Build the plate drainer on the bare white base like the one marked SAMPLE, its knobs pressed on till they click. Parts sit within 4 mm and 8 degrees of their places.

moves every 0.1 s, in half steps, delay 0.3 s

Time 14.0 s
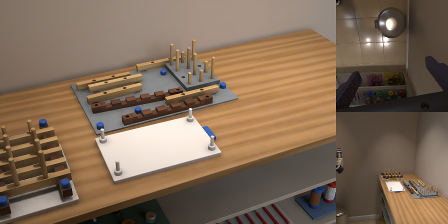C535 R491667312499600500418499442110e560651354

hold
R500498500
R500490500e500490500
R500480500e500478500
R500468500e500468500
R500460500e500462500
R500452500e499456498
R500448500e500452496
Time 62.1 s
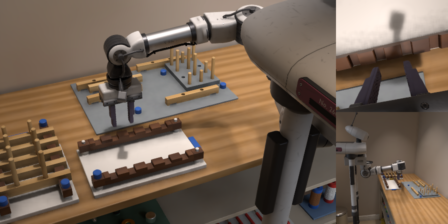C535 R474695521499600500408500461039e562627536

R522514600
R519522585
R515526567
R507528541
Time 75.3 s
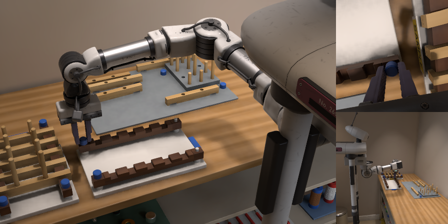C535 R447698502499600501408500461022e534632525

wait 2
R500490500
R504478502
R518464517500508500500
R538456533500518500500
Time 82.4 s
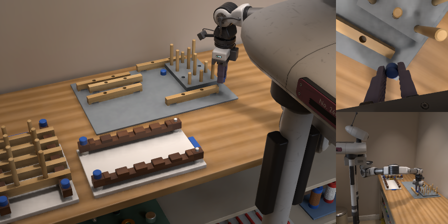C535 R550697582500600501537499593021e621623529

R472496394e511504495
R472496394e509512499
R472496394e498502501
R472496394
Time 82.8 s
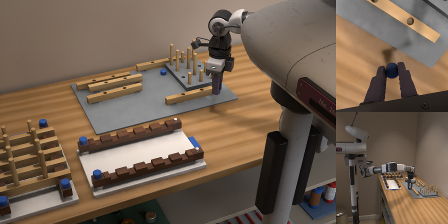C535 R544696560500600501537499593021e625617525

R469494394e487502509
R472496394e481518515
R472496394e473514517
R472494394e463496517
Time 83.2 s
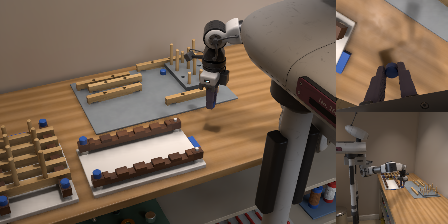C535 R538695538500600501537499593021e625617525

R470494395
R473496399
R477502410
R481508426
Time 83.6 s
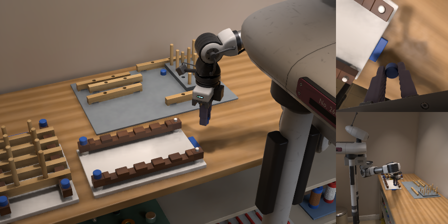C535 R532694516500600501537499593021e620618528

R487514454
R494516475
R499512491
hold
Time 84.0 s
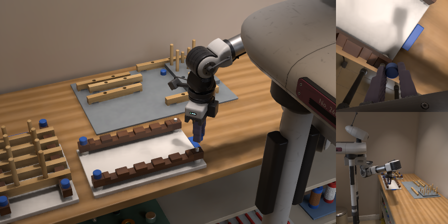C535 R527694498500600501537499593021e608615531

hold
hold
R498504501
R498508501
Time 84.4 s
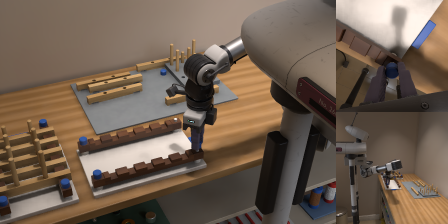C535 R526696495500600500537500593021e605615533

R500512500
R502514499
R500514500
R500510500
hold
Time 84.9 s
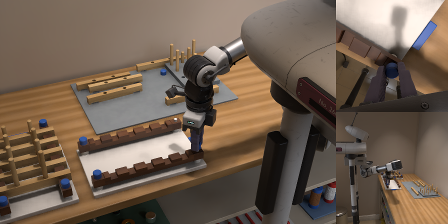C535 R526698495500600500537500593021e605616533

R500504500
hold
hold
R500504500499500498510
R500504500499500498509
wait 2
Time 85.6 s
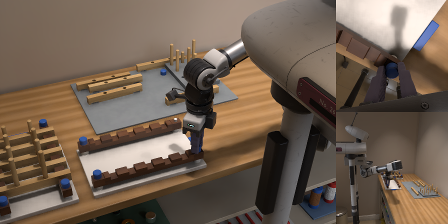C535 R526699495500600500537500593021e604617533

hold
hold
R500492500
R500478500
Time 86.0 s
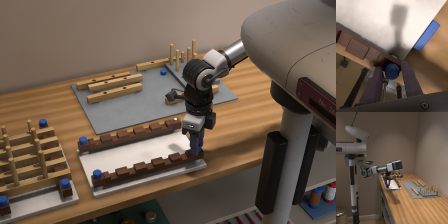C535 R526700495501600500537500593030e604617533

R500474500
R500480500
R501490502
hold
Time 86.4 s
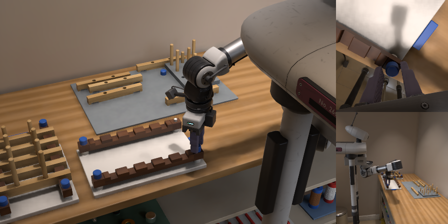C535 R526697495501600500537500593030e604616533

R500498500501500502500
hold
R500500500500500500470
hold
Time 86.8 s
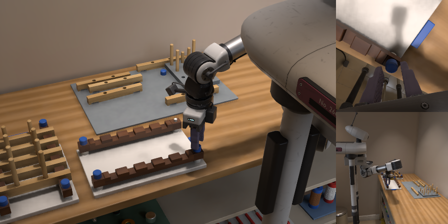C535 R526695495501600500537500593030e605615532

hold
hold
hold
hold
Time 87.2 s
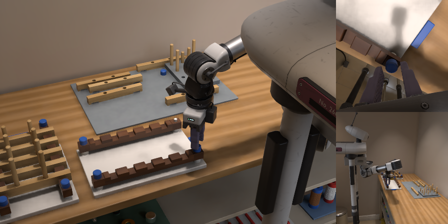C535 R526695495500600500537500593025e605615532

R499504498
R499510498
R500516500
R500520500
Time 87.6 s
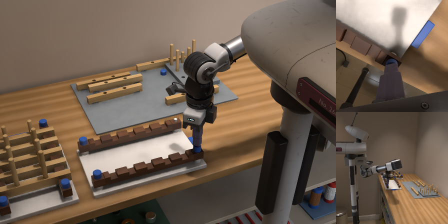C535 R526695495500600500537500593000e605615532

R500528500
R500538500
R500540500
hold
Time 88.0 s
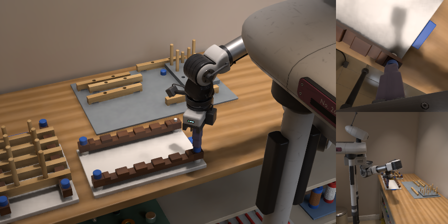C535 R526696495500600501537499593000e604615533

R497504502500500500510
R497504502500500500505
R497504502
hold
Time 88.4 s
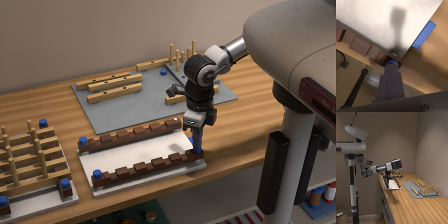C535 R526696495500600501537499593000e604615533

hold
hold
R505506504
R508506505497502499500
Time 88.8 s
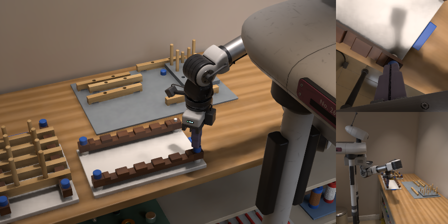C535 R526696494500600501537499593000e604615533

R509504503
R507502503501500497528
R506502501502500499500
hold
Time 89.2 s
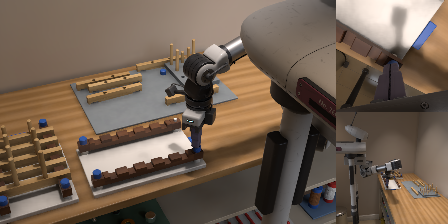C535 R526696495499600500537500593000e605615532

hold
hold
hold
hold
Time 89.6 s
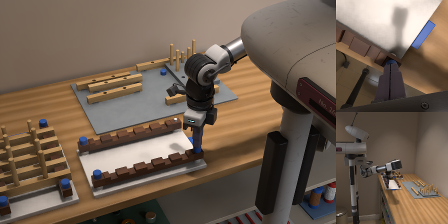C535 R526696495499600500538500593005e606615532

hold
R500502500
R500512500
R500522500
R500520500
R500512500
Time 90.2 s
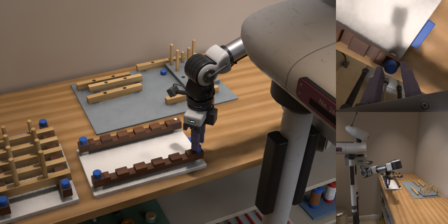C535 R527697495500600500538500593028e606615532

hold
R500502500
R500500500500500500497
R500500500500500500496
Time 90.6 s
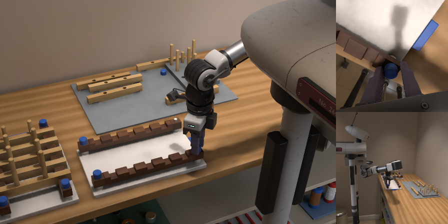C535 R527700495500600500538500593028e605617533

hold
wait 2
R500500500500500500497
hold
hold
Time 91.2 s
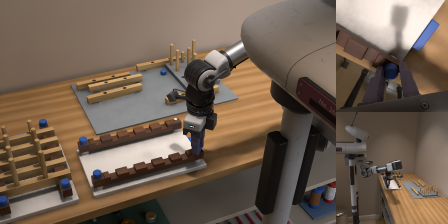C535 R527700495500600500538500593024e605617533

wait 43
R502496503
R502492503
R501492502
hold
hold
